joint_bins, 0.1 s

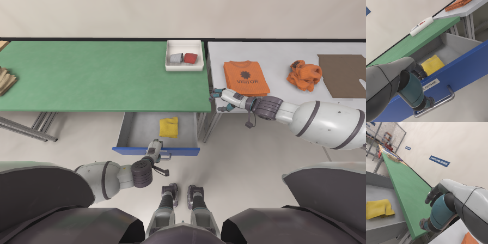R joints 42 74 -66 125 28 -9 33, 516 -185 944, 32 35 -88, 59 65 47, 50, tips 21 23 153, 29 93 154, 5 93 154. L joints 17 56 -76 134 -24 -75 88, 291 145 752, 9 0 -100, -100 1 -9, 52, tips 21 -22 153, 30 -94 154, 6 -94 154. Torso joints 555. Base. Head 0 63. Camera 111 0 1514, 45 0 -89, 0 -100 0

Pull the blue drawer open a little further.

128 128 128 128 128 128 128 107 128 128 128 128 128 128 128 128 128 127 128 128 128 127 128 128 106 128 128 128 128 128 128 128 128 128 128 128 128 128 128 128
